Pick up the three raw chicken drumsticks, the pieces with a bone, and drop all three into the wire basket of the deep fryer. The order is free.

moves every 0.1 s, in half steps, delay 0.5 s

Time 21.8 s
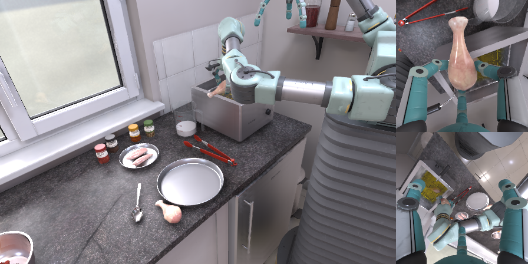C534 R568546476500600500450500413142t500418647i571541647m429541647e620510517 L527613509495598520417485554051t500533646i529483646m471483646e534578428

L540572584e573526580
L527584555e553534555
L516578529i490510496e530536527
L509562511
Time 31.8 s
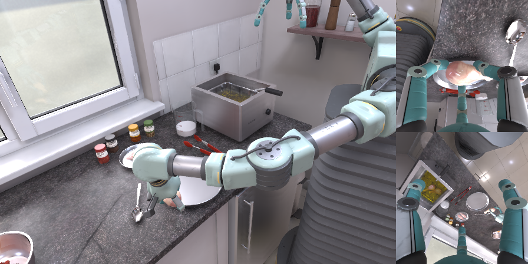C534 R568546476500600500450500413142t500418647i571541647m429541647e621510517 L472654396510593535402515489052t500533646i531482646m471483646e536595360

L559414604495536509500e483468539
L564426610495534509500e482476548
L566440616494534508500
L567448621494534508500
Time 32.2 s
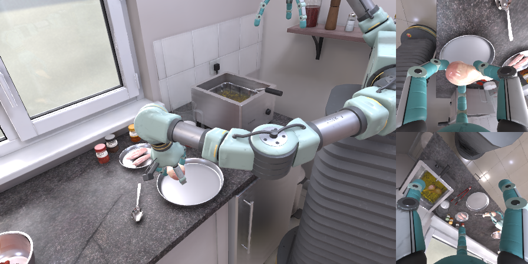C534 R568546476500600500450500413142t500418647i571541647m429541647e621510518 L477634405511595530401510505052t500533646i531482646m471483646e535585358

L570458624495536507500
L571466625496536508500
L572476627496536508500
L572482627495534509500
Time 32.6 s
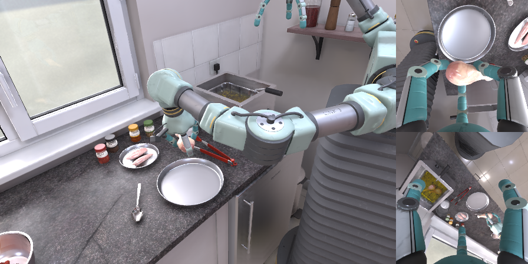C534 R568546476500600500450500413142t500418647i571541647m429541647e621510517 L486621422512596524403506525052t500533646i531482646m471483646e533579362

L572488627495534509500
L572492627495534509500
L573494628495536509500
L573494628495536509500
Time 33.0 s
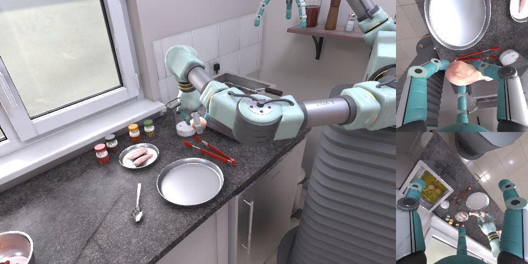C534 R568546476500600500450500413142t500418647i571541647m429541647e621510517 L496615441512597519410503543052t500533646i531483646m471483646e530575373

L573496628495536509500
L572496627495534509500e518490633
L572496627495534509500
L572496627496534508500
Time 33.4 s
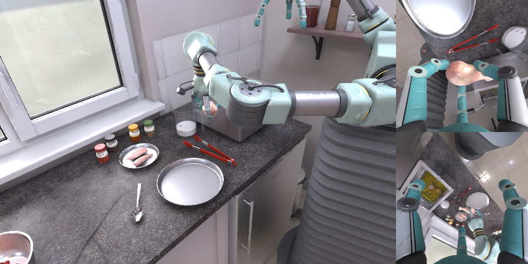C534 R568546476500600500450500413142t500418647i571541647m429541647e621510517 L507613462510599514420500559052t500533646i531483646m471483646e528573388

L573496628496534508500
L573496628495534509500
L572498627495534509500
L572500627495534509500
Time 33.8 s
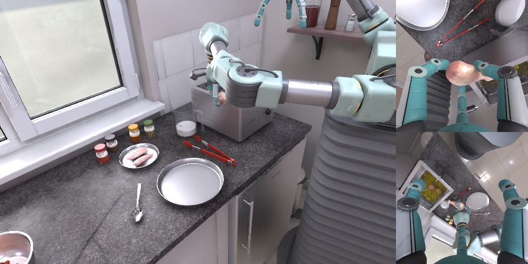C534 R568546476500600500450500413142t500418647i571541647m429541647e620510517 L518613482507599508433499574052t500533646i531483646m471483646e529570407

L571514623496530508500m512509496
L568530615498526507500
L554554592
L539570567
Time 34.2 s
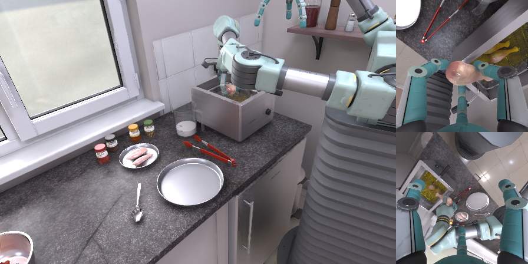C534 R568546476500600500450500413142t500418647i571541647m429541647e620510517 L529613503504600504448499586052t500533646i531483646m471483646e535567429

L523570538
L514558517
L505538503
hold
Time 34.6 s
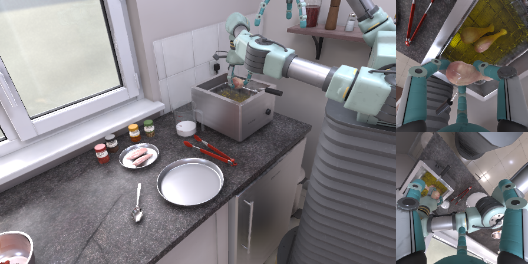C534 R568546477500600500450500413142t500418647i571541647m429541647e620510517 L540616523501600501463499593052t500533646i531483646m470484646e548565450

hold
hold
hold
L503494497498500501500t500492498i491506497m509506497
